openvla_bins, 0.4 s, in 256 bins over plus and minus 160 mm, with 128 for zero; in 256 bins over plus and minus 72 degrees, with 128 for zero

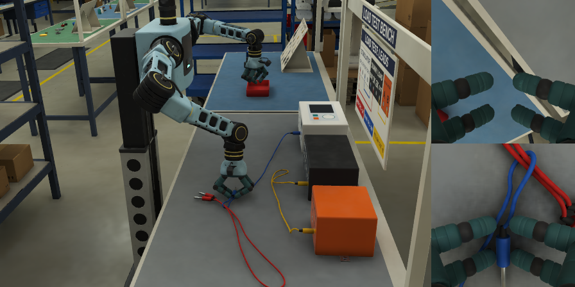R 58 180 1540, 0 98 19, -98 -3 18, 10, tips 19 -13 109, 19 13 109, -19 15 108, -19 -15 108. L 185 -278 2227, 4 92 40, -71 30 -63, 16, tips 19 16 109, 19 -16 109, -19 -16 109, -19 16 109. Base. Camera 776, -4 -92 -40

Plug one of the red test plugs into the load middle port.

127 122 124 128 128 128 0 128 133 125 128 122 125 128 122 124 128 134 124 128 128 128 128 128 128 36 128 128 128 128 128 128 128 128 128 128 128 128 128 128 128
